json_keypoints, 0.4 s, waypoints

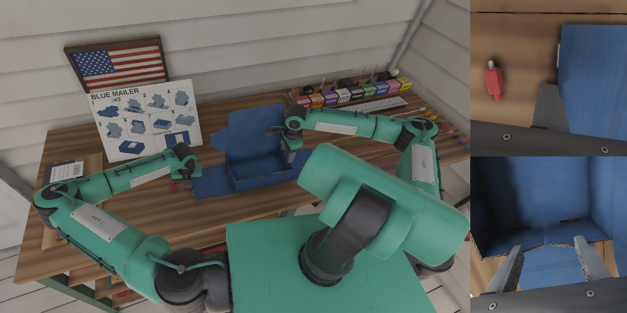R 584 -140 85, 3 -2 -100, 99 15 2, 62. L 521 276 14, 7 2 -100, 0 -100 -2, 0. Base. Camera -65 179 893, 63 -10 -77, -13 -99 2
{"right": {"points": [580.7, -137.5, 205.0, 543.1, -146.0, 84.1, 624.3, -133.8, 85.9]}, "left": {"points": [512.8, 272.7, 133.4, 521.5, 265.5, 13.5, 521.5, 285.5, 14.0]}, "base": [0.0, 0.0, 0.000]}

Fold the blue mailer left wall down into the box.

{"right": {"points": [577.4, -139.0, 183.4, 538.9, -147.3, 62.5, 622.0, -134.8, 64.4]}, "left": {"points": [486.8, 273.6, 145.8, 520.6, 258.1, 31.3, 518.7, 278.0, 29.8]}, "base": [0.0, 0.0, -0.001]}
